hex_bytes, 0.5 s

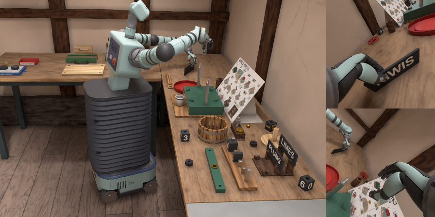R 286 557 1825, 20 94 28, 53 -34 78, 47, tips 13 10 104, 18 69 106, 3 70 105. L 253 856 2390, -14 95 -29, -86 3 51, 1, tips 12 -33 104, 16 -46 105, 3 -47 104. Base. Camera 1689, 1 47 88, 100 -3 0

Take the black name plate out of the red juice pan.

8008008008008008006BC8008008008008008008008008007FB80180F800800800FFF7F38058018008008008057F4812800800800
